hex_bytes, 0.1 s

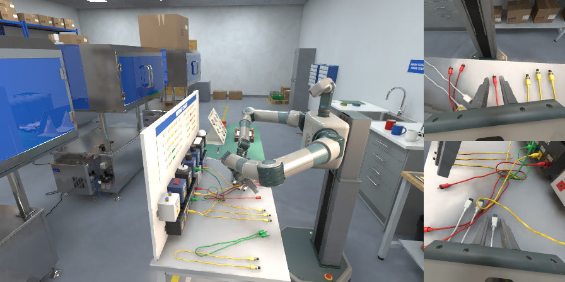R 155 785 1336, -26 79 -56, -91 0 42, 30. L 253 734 1157, 62 78 7, 11 0 -99, 30. Base. Camera 1623, 0 35 94, 100 0 0

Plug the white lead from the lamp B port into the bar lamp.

800800800800800800FF3800800800800800800C44800800800
